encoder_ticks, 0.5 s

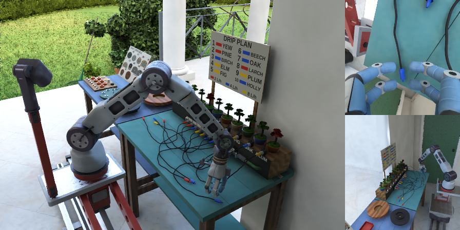R joints 132 44 95 -15 46 -54, -138 -402 36, -9 18 -98, 39 -90 -20, 21, tips 18 -18 131, 18 19 131, -18 18 131, -18 -18 131. Torso joints 408. Base. Camera -831 299 915, 73 -50 -46, -56 -83 0
3546,2554,3132,1873,2570,1437,21,18,-18,131,18,19,131,-18,18,131,-18,-18,131,408,0,0,2048

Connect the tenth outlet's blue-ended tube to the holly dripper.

3554,2585,3153,1846,2508,1394,21,18,-18,131,18,19,131,-18,18,131,-18,-19,131,408,0,0,2048
